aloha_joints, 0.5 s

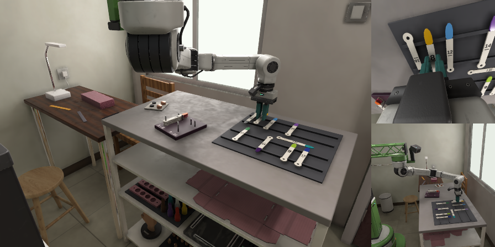R joints -32 74 88 75 -74 -87 -42, 873 -86 889, 0 0 -100, -2 -100 0, 15. Torso joints 439. Base. Camera -81 -412 1321, 71 56 -44, 61 -79 -1
[-0.562, 1.289, 1.541, 1.310, -1.291, -1.525, -0.729, 0.16, 0.439, 0.000, 0.000, 0.000]

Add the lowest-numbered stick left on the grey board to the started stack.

[-0.781, 1.344, 1.524, 1.580, -1.340, -1.614, -0.732, 0.11, 0.439, 0.000, 0.000, 0.000]
